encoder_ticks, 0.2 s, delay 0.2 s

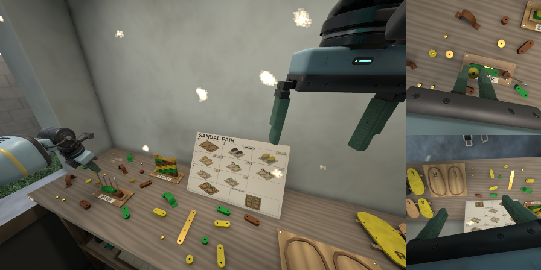R joints 148 28 -78 91 -57 115 -107, 412 -129 451, 0 0 -100, 0 100 0, 110. L joints 105 65 -76 64 -94 74 -14, 599 582 143, 34 -1 -94, -19 -98 -6, 21. Torso joints 427. Base. Camera 194 15 548, 89 15 -43, 16 -99 0
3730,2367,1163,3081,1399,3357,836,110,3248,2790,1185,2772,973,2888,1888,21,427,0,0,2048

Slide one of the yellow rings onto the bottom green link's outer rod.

3730,2367,1163,3081,1399,3357,836,110,3230,2811,1187,2811,969,2849,1901,1,427,0,0,2048
